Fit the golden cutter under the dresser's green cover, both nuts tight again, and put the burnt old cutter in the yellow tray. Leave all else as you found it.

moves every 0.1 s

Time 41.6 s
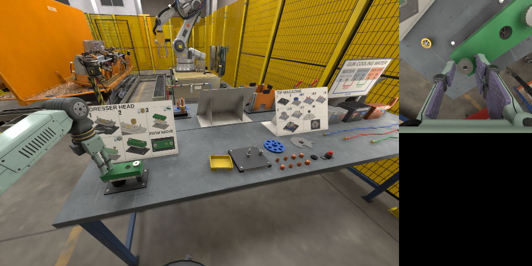C534 R400605337500600500584500446035e406562249

R500500500500563500500e501495498
R500499499500562500500
R500500500500563500500
R500501501500563500500e501496499
R500500500500560500484
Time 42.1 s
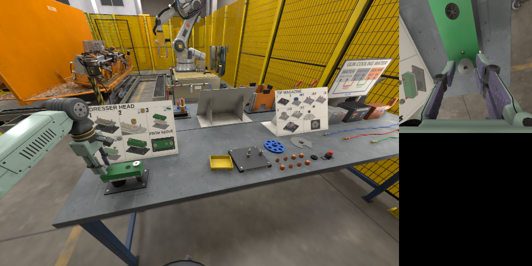C534 R401605337500600500488500401035e406562249

R500499499500538500500
R500500500500516500500
R500500501500503500500
R500500500
hold
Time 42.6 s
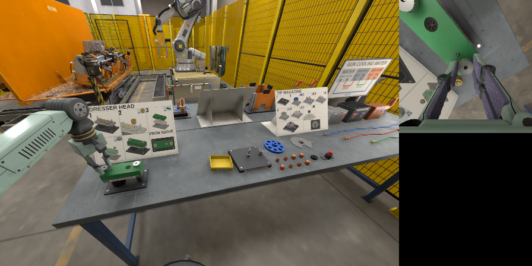C534 R400605337500600500455500411025e406562249

R500500500500496500500
R500500500500475500500
R500500500500452500500
R500500500500439500500e504485498
R500500500500438500500
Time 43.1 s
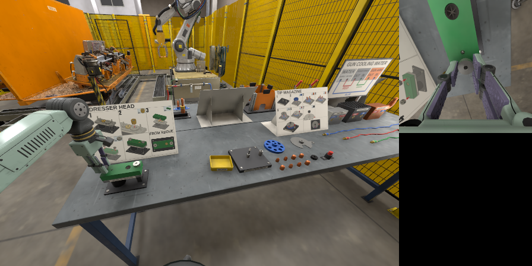C534 R400605337500600500509500400025e407559248

R500499500500437500500
R500499500500437500500
R500499500500437500500
R500499500500436500500
R500499500500437500500e501498499
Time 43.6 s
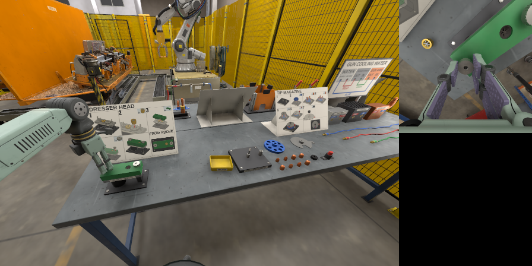C534 R400605337500600500593500464025e409551248

R501499500500436500500
R501499500500436500500e500501499
R501499500501437500500e500500499
R501499500501437500500
R501498500500437500500e500500500
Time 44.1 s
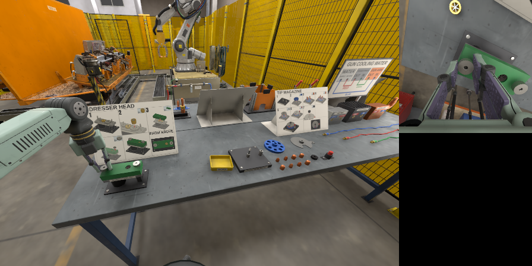C534 R400605337500600500579500561025e410550247

R501498500500437500500
R501498500500436500500e498505500
R501498501500437500500
R501498501501438500500e500499500
R501498501501436500500e500500500
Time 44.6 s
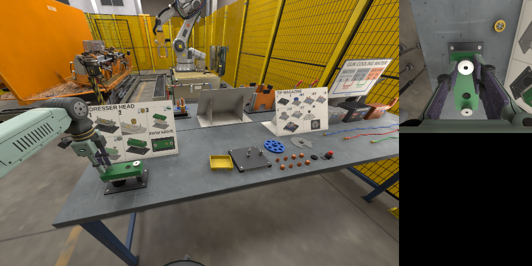C534 R400605337500600500469500595025e410550247

R500498501501437500500
R500498501501437500500e504491500
R500498501501440500500
R500498501500461500500
hold
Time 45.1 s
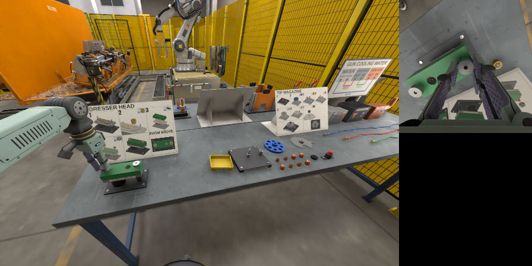C534 R400604337500600500404500526025e411547248

R500500500500497500500
hold
hold
R500492500
R500486500500503500500
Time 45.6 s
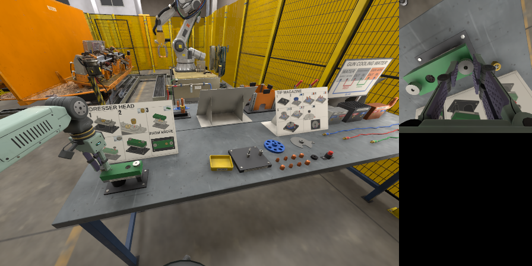C534 R400603337500600500403500524025e412546247

R500484499500514500500
R501489497500527500500
R501493495500539500500
R502497493500546500500
R503499491500550500500
